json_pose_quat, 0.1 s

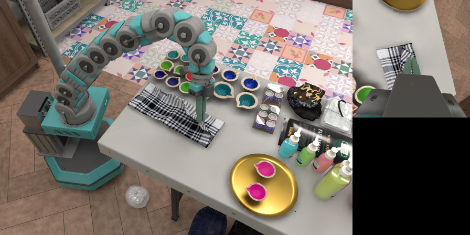R 652 -189 95, 7 -39 -92, -69 -68 23, 2. Camera 642 -753 856, -8 59 -80, 99 14 0
{"arm": {"position": [0.652, -0.189, 0.095], "rotation": [0.171, 0.911, -0.360, 0.108], "gripper": 0.002}}

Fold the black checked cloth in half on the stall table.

{"arm": {"position": [0.674, -0.168, 0.086], "rotation": [0.213, 0.924, -0.298, 0.108], "gripper": 0.000}}
